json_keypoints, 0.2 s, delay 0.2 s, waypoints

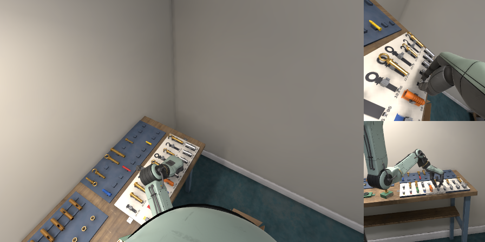R 468 168 47, 2 -11 -99, 96 -29 5, 0, tips 20 44 148, 22 69 150, 8 53 78, -13 51 69. Base. Camera 105 21 910, 63 18 -76, 27 -96 0
{"arm": {"points": [465.8, 181.0, 166.1, 458.5, 170.7, 46.4, 477.6, 165.0, 47.4], "thumb": [19.6, 43.6, 148.4], "index": [21.6, 68.9, 149.9], "middle": [8.0, 53.0, 78.4], "ring": [-13.4, 50.5, 69.2]}, "base": [0.0, 0.0, 0.000]}

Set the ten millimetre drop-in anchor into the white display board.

{"arm": {"points": [465.9, 179.9, 158.0, 459.0, 168.8, 38.3, 478.1, 163.1, 39.4], "thumb": [20.1, 46.0, 147.9], "index": [21.9, 66.3, 149.3], "middle": [8.0, 53.0, 78.2], "ring": [-13.5, 51.3, 68.8]}}
